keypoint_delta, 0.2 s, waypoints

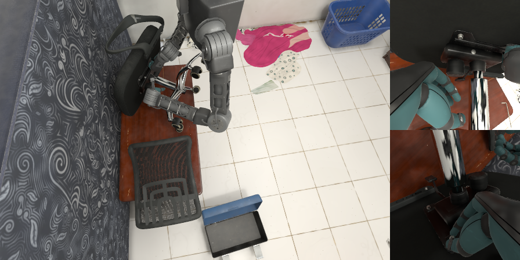R -249 1152 857, -54 47 69, -32 65 -69, 0, tips 15 36 125, 16 57 125, 6 44 67, -10 41 60. L -190 1173 675, 53 62 58, 82 -55 -17, 22, tips 15 -29 124, 21 -66 126, 4 -66 125, -12 -66 122. Base. Camera 1839, 1 94 34, 100 -1 0

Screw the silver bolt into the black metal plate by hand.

R508487518486527470485519464t500508498i500497499m500500499r500500500 L500500501t500500500i500500500m500500499r500501500 B500500500
